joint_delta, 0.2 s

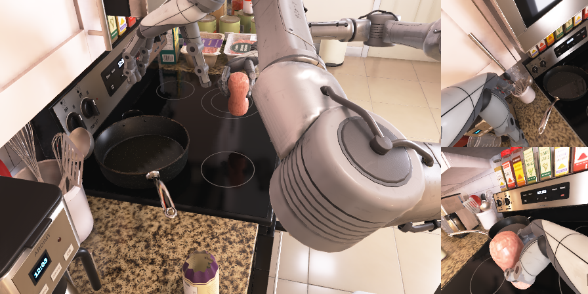R joints 26 69 -24 104 104 -42 26, 638 -318 163, -9 76 -64, 99 13 2, 42, tips 13 17 134, 25 75 135, 6 76 136, -11 78 132. L joints 94 55 -59 107 74 -94 71, 676 124 447, 0 0 -100, -100 0 0, 104, tips 9 10 133, 25 -112 135, 7 -113 135, -11 -113 131. Torso joints 832. Camera 468 681 756, 17 -76 -62, -98 -21 0

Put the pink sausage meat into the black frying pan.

R504500497501493501503486t501510499i499496500m500497499r500499500 L500501500501500500500500
